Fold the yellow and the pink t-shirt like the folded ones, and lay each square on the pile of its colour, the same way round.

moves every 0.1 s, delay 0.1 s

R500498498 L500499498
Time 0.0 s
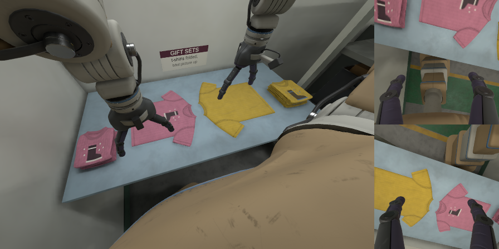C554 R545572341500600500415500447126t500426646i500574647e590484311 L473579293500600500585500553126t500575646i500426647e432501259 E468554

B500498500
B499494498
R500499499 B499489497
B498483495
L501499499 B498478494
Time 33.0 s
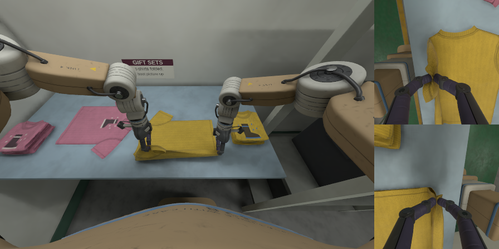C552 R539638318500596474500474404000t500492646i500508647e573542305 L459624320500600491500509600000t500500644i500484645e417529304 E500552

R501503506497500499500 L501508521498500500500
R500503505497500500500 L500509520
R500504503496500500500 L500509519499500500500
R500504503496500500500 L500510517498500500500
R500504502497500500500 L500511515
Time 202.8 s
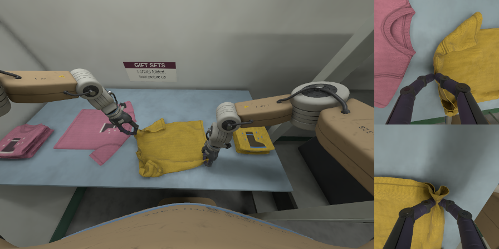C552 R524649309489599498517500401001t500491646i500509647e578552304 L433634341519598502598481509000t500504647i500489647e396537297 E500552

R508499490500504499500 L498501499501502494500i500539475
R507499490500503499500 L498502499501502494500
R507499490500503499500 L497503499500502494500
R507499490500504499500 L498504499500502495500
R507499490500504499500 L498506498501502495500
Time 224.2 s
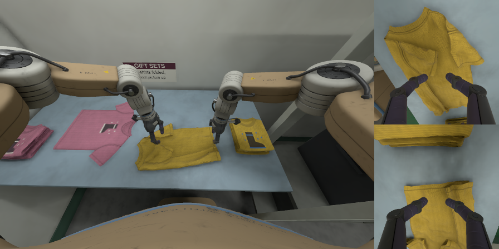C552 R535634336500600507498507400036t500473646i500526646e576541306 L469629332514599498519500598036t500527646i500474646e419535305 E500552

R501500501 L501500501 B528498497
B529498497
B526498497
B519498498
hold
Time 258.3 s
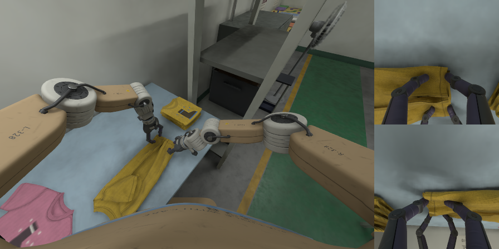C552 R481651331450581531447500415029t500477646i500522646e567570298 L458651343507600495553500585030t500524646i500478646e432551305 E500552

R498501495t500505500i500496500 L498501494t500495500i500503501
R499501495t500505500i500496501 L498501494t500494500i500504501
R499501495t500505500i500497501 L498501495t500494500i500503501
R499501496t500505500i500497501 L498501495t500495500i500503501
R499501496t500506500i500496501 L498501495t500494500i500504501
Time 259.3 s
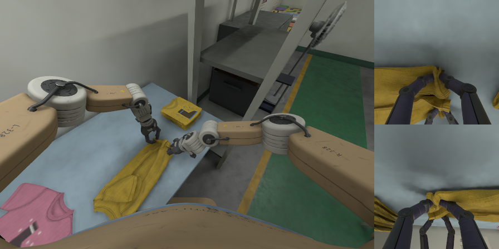C552 R480651328450581532447500415006t500488648i500511647e566571297 L457651340507600496553500585007t500513647i500489647e427550305 E500552

Rt500518492i500479490 Lt500484493i500518490
Rt500526486i500468481 L500502498t500475488i500530482
Rt500528484i500465477 Lt500474486i500533479
hold
Lt500475486
hold
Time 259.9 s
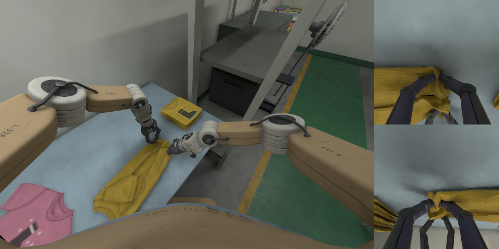C552 R480651328450581532447500415002t500491646i500509646e566571297 L457651340507600496553500584002t500510646i500492645e427550305 E500552

hold
R501494497 L499493497
R500487496 L498486496
R498482496 L498482495
R498481495 L498481494
R498481494 L497480494
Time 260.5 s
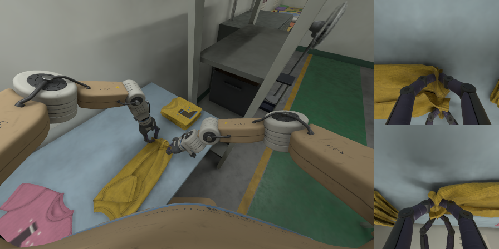C552 R479646326450581532447500415002t500491646i500509646e567569298 L456646339507600496553500585002t500510646i500492645e424546305 E500552

R497481494 L497480493
R496481492 L497480492
R495480491 L495480490
R494480489 L494480489
R493480487 L493480487
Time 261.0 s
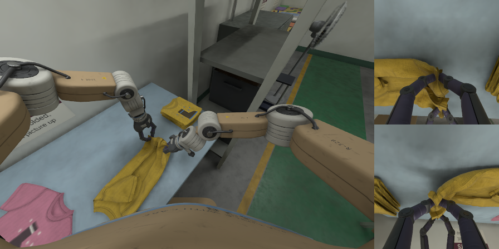C552 R477635322450581531447500415002t500491646i500509646e566564300 L454635335507600496553500585002t500510646i500492645e415538304 E500552

R493480486e492489503 L493480485
R493480486 L492481486
R495487490 L495487490
hold
hold
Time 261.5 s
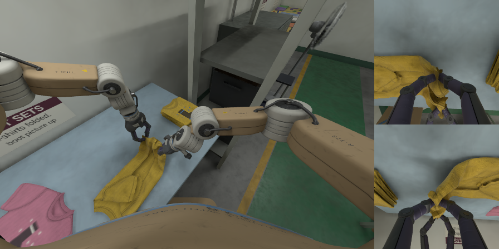C552 R474628317450581532447500415002t500491646i500509646e563561301 L451628330507600496553500585002t500510646i500492645e409534302 E500552

hold
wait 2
L501499499
R501499498
hold
hold
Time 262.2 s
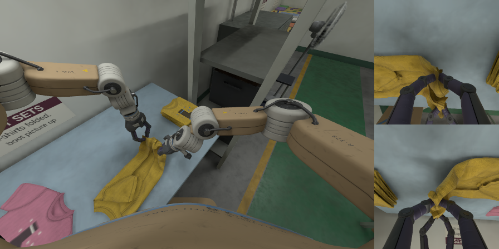C552 R474628317450581531447500415002t500491646i500509646e563561301 L451628330507600495553500585002t500510646i500492645e409534302 E500552

hold
B497502500
B490506500
B479513500
B468520500
B458526500
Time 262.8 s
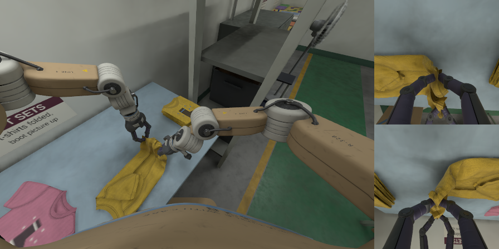C552 R473629316450581531447500415002t500491646i500509646e562561299 L450628329507600495553500585002t500510646i500492645e408533300 E500552

B451530500
B448532500
B447533500
B450531501
B455527501
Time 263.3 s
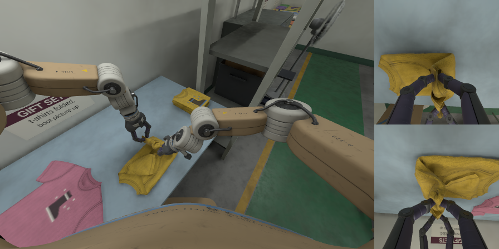C552 R474628317450581531447500415002t500491646i500509646e563561301 L451628330507600495553500585002t500510646i500492645e409534302 E500552

B462523500
B471518500
B482512500
hold
hold
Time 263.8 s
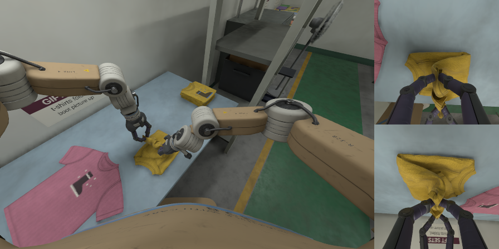C552 R474628318451581532447500415002t500491646i500509646e564561302 L451628331507600496553500585002t500510646i500492645e410534304 E500552

hold
hold
hold
hold
hold
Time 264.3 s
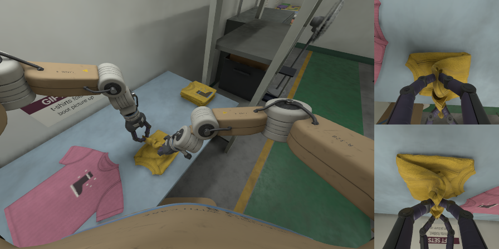C552 R474629317450581531447500415002t500491646i500509646e563561301 L451628330507600495553500585002t500510646i500492645e409534302 E500552

hold
R499502494502500499500 L499502494502500499500
R497506489504499498500 L497506489504499498500
R495508487505499497500 L495509487505499497500
R496508489505500497500 L495509488505499497500
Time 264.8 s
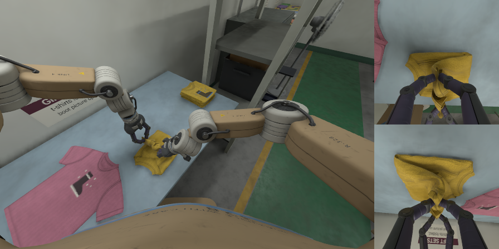C552 R473630315451581533447503415002t500491646i500509646e561562300 L450630328509600498553497585002t500510646i500492645e405535301 E500552

R497510489505500497500 L496510489504499497500
R497510489505499498500 L497511489504499497500
R497511490505499498500 L497511490505500497500
R497512490505500497500 L497512490505500497500
R498513491505500497500 L497513491505500497500
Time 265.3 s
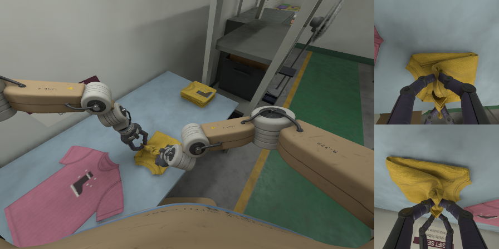C552 R470637310455580541449514415002t500491646i500509646e554567297 L447637323515599508551486585002t500510646i500492645e395541296 E500552

R498514491505500497500 L497514491505500497500
R498515492504500497500 L498515492505500497500
R498514493504500498500 L498514492505500497500i500532480
R500508495503500499500 L499508494
R500502497 L500502497
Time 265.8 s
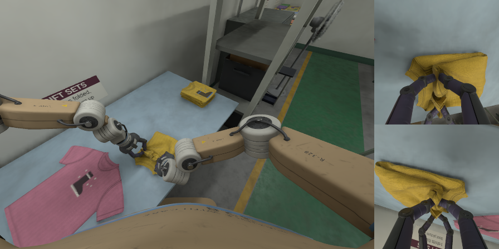C552 R469645306459579547450524417001t500491646i500509646e549570294 L446645319520597516550476583001t500510646i500492645e390547292 E500552

hold
hold
hold
hold
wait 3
R502499499498500501500t500521488i500471482 L502498500498500502500t500480489i500527484
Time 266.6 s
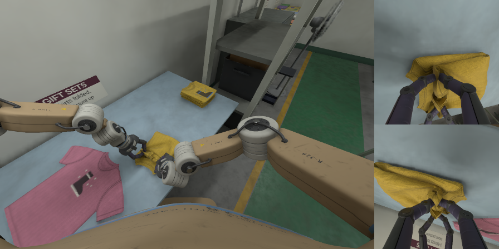C552 R469645306459578547450524417001t500491646i500509646e549570293 L446645319520597516550476583001t500510646i500492645e389547291 E500552

R502498500496500502500t500504495i500491493 L502498500496500503500t500496496i500507495
R502498500495500503500t500485500i500513500 L502498500495500503500t500514500i500486501
R501498500495500504500t500480500i500520501 L501498500495500503500t500518501i500479502
R501498500495500504500t500479501i500523502 L502498500495500503500t500519501i500476503
R501497500495500503500t500491500i500512501 L502497500495500504500t500509500i500487501
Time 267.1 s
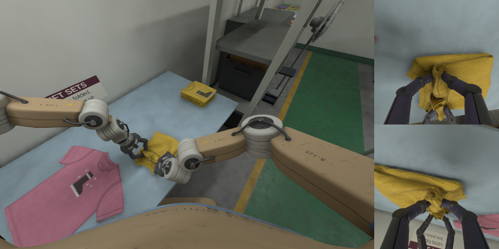C552 R469645306457580542449517416023t500479646i500518645e552570295 L446645319516598510551483584023t500522646i500482645e393546294 E500552

R502497500495500503500 L502497500495500504500t500502500i500496500
R502497500495500503500t500502500 L501497500495500503500
R501498500494500503500 L501498500495500503500
R501498500494500503500 L502498500495500503500
R502498500495500504500i500499500 L502498500494500504500
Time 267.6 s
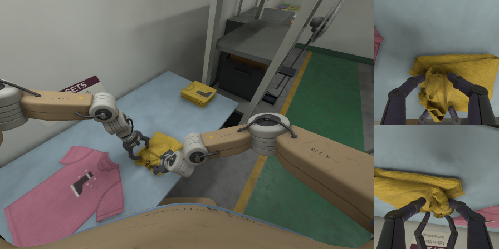C552 R469644307452581534448505415043t500470646i500530646e556570296 L446644319510599500552494585043t500530646i500470647e399545298 E500552

R502498500495500504500 L502498500494500504500
R502498500495500503500 L502498500495500503500
R501498499495500503500 L501498500496500503500
R501498499e503497502
L501498499499500501500
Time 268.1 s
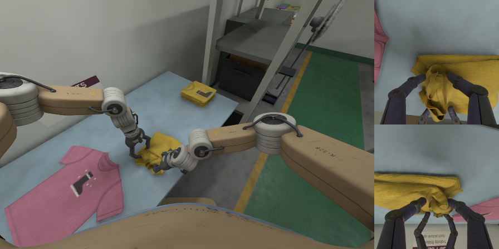C552 R469644307447581526448494415042t500471646i500529646e560570297 L446644320504599491552506585043t500530646i500470647e407544301 E500552

hold
hold
R500500497 L500499496
R498501494 L498500494
R496500491 L496500491
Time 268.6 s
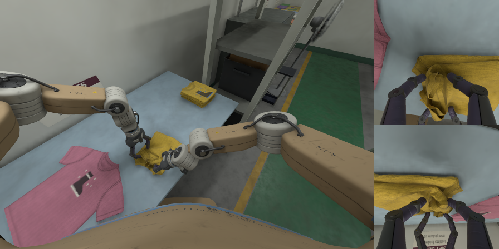C552 R469644307447581526448493415042t500471646i500529646e560569297 L446644319504599490552507585043t500530646i500470647e407544301 E500552

R495499490 L495500490
R494499488 L494499488
R493499487 L494499487
R493499486 L493499487
R493499486 L493499486
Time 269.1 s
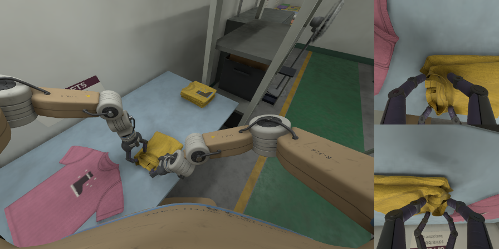C552 R466645301447581526448493415042t500471646i500529646e556571295 L443645314504599490552507585043t500530646i500470647e402545299 E500552

R492499485 L493498486
R493499486 L493498486
R493499487 L493499487
R494499488 L494499488e494497497
R496499490 L495498489
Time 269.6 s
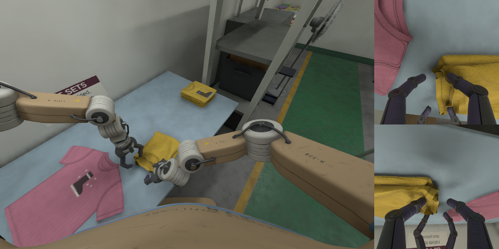C552 R462645295447581526448493415042t500471646i500529646e552573293 L439645308504599490552507585043t500530646i500470647e397545296 E500552

R498498493 L496497491
R499495495 L497495493
R499489497 L497490495
R499483498 L498483496
R500478497 L499478495
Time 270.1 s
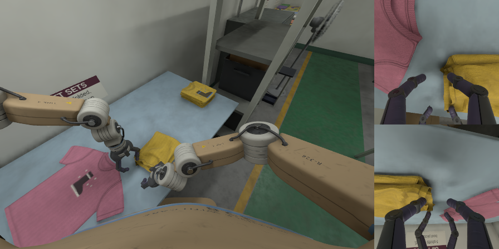C552 R460643291447581526448493415042t500471646i500529646e550574292 L437643304504599490552507585043t500530646i500470647e393543295 E500552

R500473497 L499473496
R500472498e496487506 L499472496
R501482499 L500482497
R501493499
hold
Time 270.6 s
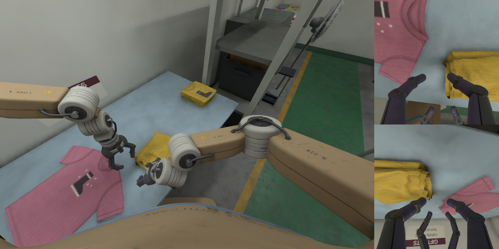C552 R460632291447581526448493415042t500471646i500529646e549569294 L436632303504599490552507585043t500530646i500470647e390536293 E500552

hold
R510496502499498498500 L503499501t500506500i500494500
R520493504499497495500 L506499502501500500500t500518500i500482500
R525492505499497494500 L508499503t500528500i500471500
R525492505499497493500 L508499503501501501500t500525500i500474500
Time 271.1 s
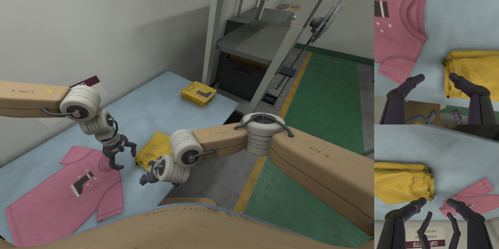C552 R463631292449583524450494414042t500471646i500529646e551568296 L437632303504599490552507585056t500537646i500464647e391536294 E500552

R525492507498496493500 L509500504501501501500
R526493507498496493500 L509500505502500500500t500507499
R526493507498496494500 L510500505
R526494508499496494500e514481510 L511500505501500501500t500501500
R527494509499496493500e514476511 L512500505501500501500
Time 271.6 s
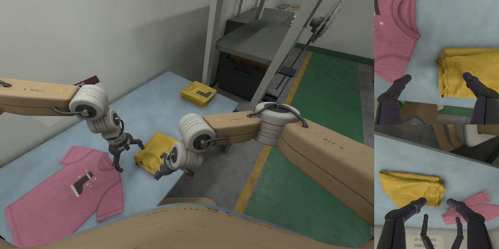C552 R478627296458589518456497410042t500471646i500529646e559560301 L441633306503600492552505585108t500563646i500439647e397537297 E500552

R528494510499497493500e514474510 L512500506t500499500
R529494510498497493500e515475508 L512501506502501500500
R529495510498496493500e517481506 L512501506
R530496510499493493500e518486504 L512500506
R530497511499490492500e517482504 L512500507501500501500
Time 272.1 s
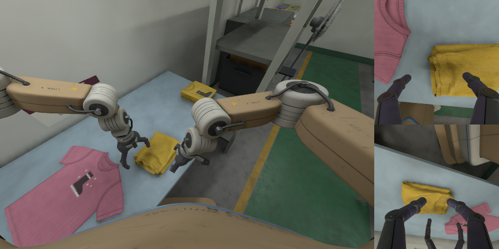C552 R492625301467594514462500408042t500471646i500529646e565550304 L447634310502600494553504585107t500562646i500438647e402537299 E500552

R531496512500488492500e515478503 L513500507
R531496513500487492500e516481502 L512500506502500500500
R532496513500488492500e515485501 L512500506
R533496514500488492500 L512501506
R533496515499488492500 L511501506501501501500
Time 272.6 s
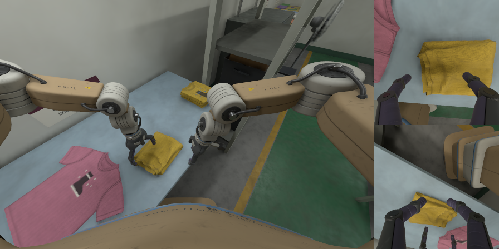C552 R508624308479597508482504402042t500471646i500529646e574540306 L453635314502600496553503585107t500562646i500438647e408538302 E500552

R534497516499488492500 L511500506502501501500
R535498516500488492500 L511500506
R535498516500488492500e510486499 L510500506
R536497517500488492500e507481498 L510500505501500500500
R536497518500488492500e506483498 L509500504502500500500
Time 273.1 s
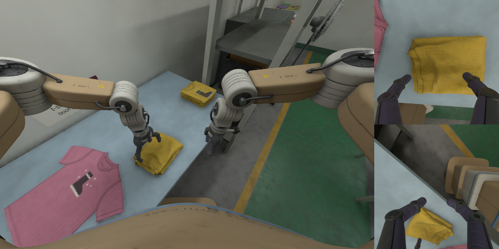C552 R526623317492600503505504400042t500471646i500529646e581534305 L458635318501600497554502584107t500562646i500438647e414539304 E500552

R537497518501488492500 L508500504
R537498518501488492500 L507500504501501501500
R538498520500488491500 L507500503501501501500
R536498519500489492500 L506500502
R522498511500493495500 L503499501501500500500
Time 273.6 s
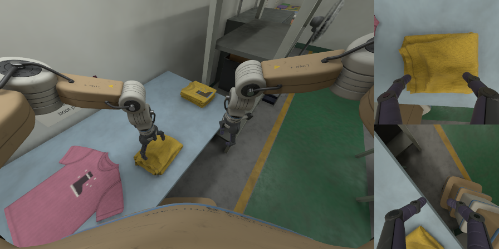C552 R547623327505600503528501404042t500471646i500529646e585528304 L462636321500600499554501584107t500562646i500438647e419539305 E500552

R508499503
hold
hold
hold
hold
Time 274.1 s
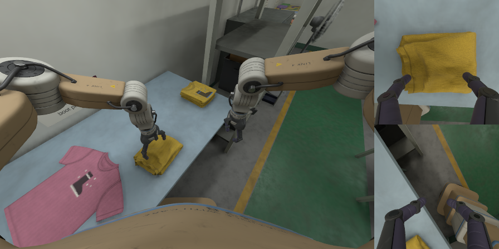C552 R552623331510599503534500406042t500471646i500529646e586527303 L463636321500600500555500584107t500562646i500438647e420540305 E500552

R499499499 L499499499
hold
L499499499
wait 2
L500508499
L501518500
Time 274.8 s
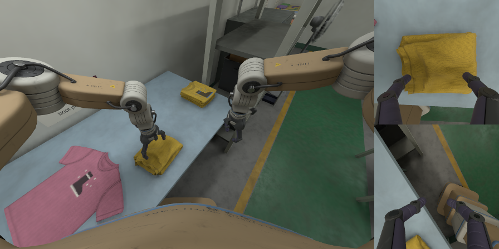C552 R552623331510599503534500406042t500471646i500529646e585527303 L463637321500600500554500584107t500562646i500438647e420540305 E500552

L501521500
L501518500501501500500
L501515499
L500512499
L500508499
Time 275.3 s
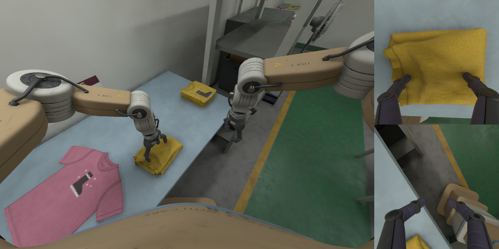C552 R552623331510599503534500406042t500471646i500529646e585527303 L463646322499600500555500583107t500562646i500438647e423546304 E500552

L500506499
L499504499
L499502499
hold
hold
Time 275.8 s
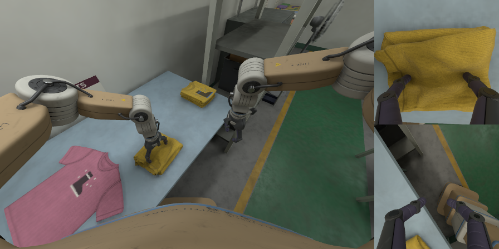C552 R552623331510599503534500406042t500471646i500529646e585527303 L463650322500600500555500583107t500563646i500438647e423549304 E500552

hold
L500500499500499500500
L499501499500497500500
L499501499499494500500
L499500500499492500500
L499500500500490500500
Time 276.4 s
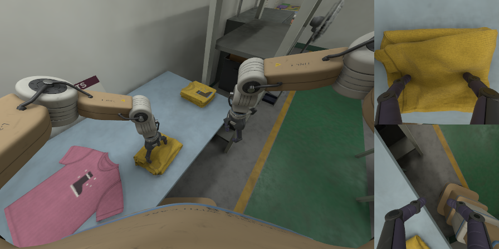C552 R552623331510599503534500406042t500471646i500529646e585527304 L463650322500600500552500586108t500563646i500438647e423549304 E500552

L498500500500488500500t500500501
L498500500500487500500i500499499
L498500500499486500500
L498500500499485501500t500499500
L498500500499485501500
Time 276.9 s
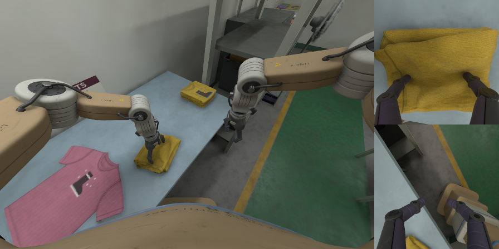C552 R552623331510599503534500406042t500471646i500529646e585527304 L463650323500600501533499594109t500563646i500438646e422551304 E500552

L498500499500485500500
L498500499500486500500
L498500499499491500500t500499500
hold
Li500500501
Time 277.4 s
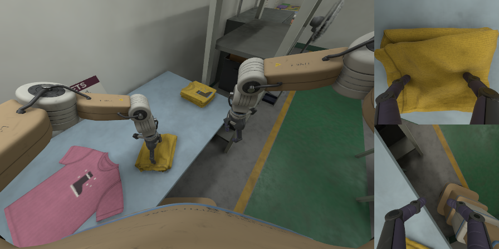C552 R552623331510599503534500406042t500471646i500529646e585527304 L462650323500600501510499599109t500563646i500437646e421552303 E500552

hold
Lt500499501i500501501
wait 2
L499500499500496500500
L498500499500491500500
L498500500499487501500t500499500
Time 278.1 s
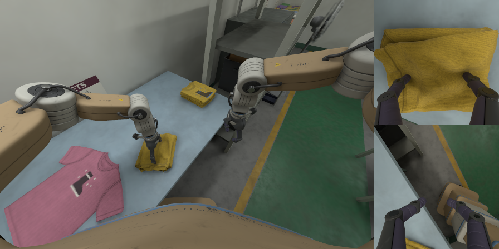C552 R552623331510599503534500406042t500471646i500529646e585527304 L462650324500600501504499600108t500563646i500438647e420552303 E500552

L498500500499485501500
L498500500499483500500e502501500
L497500500499483500500
L497500500500483500500t500499500
L498500500500483500500
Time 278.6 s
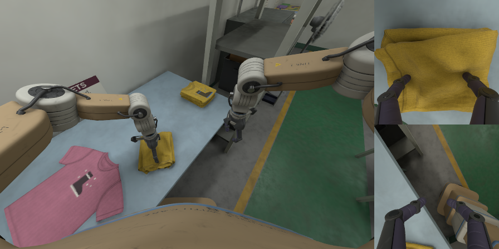C552 R552623331510599503534500406042t500471646i500529646e585527304 L461650325500600501479499598107t500562646i500438647e420553303 E500552

L498500500499483500500
L498500500499483500500
L498500500500483500500i500501500
L498500500500483500500
L498500500499483499500t500501500
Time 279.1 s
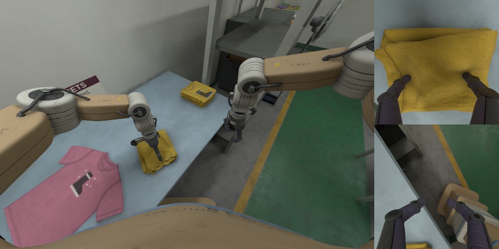C552 R552623331510599503534500406042t500471646i500529646e585527304 L460650326499600501448499585107t500562646i500438647e420555303 E500552

L498500500499483499500i500500499
L498500499500484500500
L498500499500485500500
L498500500499485500500
L498500500499486500500t500499500
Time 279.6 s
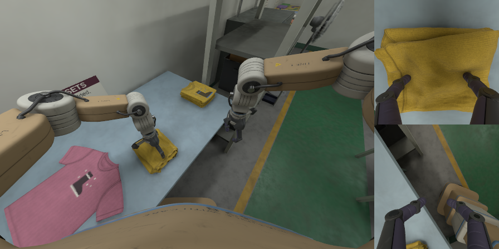C552 R552623331510599503534500406042t500471646i500529646e585527304 L460650326499600501426499567108t500563646i500438646e419557302 E500552

L499500499500489500500
L499500499500492499500i500499501
L499500498499495499500
Li500500501
hold
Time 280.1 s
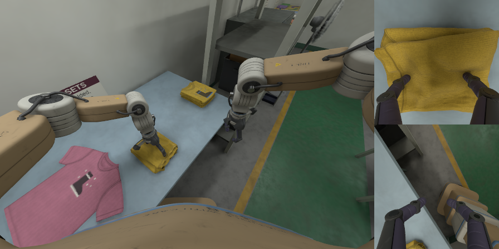C552 R552623331510599503534500406042t500471646i500529646e585527303 L459650327500600500418500558108t500563646i500437647e419557302 E500552

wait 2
L500491498t500492501i500506500
L500482498t500488501i500511500e498486503
L500478499t500489500i500511500e500480505
L500478499i500511500e501478505
L500479499t500497500i500511500e501479504
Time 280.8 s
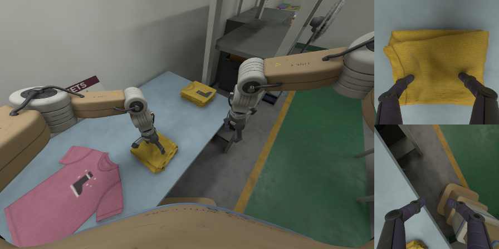C552 R552623331510599503534500406042t500471646i500529646e585527303 L459644327500600500418500558086t500551646i500448647e418550303 E500552

L500481499t500496500i500511500e501482503
L500484498t500494500i500512500e501487502
L500486498t500492500i500512500e500489501
L501488498502503497500t500492500i500506500
L503489498505506494500t500492500i500505500
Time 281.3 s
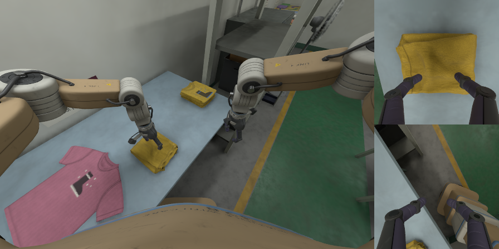C552 R552623331510599503534500406042t500471646i500529646e585527303 L459636326500600500418500558063t500544646i500464647e417544304 E500552

L506490498506508493500t500493500i500501500
L509491498505508493500t500491498i500517496
L514492497505508493500t500496500i500503500
L518492497506508493500t500494499i500508498
L520493496506508493500t500499501i500494501
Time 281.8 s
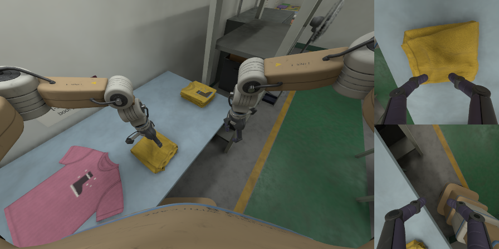C552 R552623331510599503534500406042t500471646i500529646e585527303 L465631326514599509428504569040t500532646i500475646e409542302 E500552

L524492496505508492500
L527493496505508492500i500495501
L530493496506508492500
L533494495506508493500
L535494495505508493500
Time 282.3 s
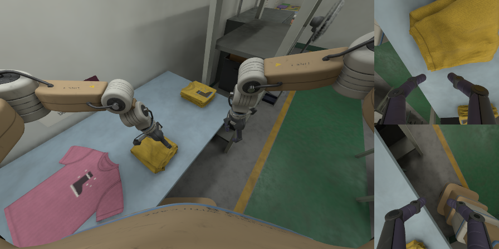C552 R552623331510599503534500406042t500471646i500529646e585527303 L478628325527595516438505579044t500531646i500471646e409544302 E500552

L538495496505508492500
L540495495506508492500e516507503
L543496495506508492500e521505504
L544496495506508493500e523508503
L546496495506508493500e525511502
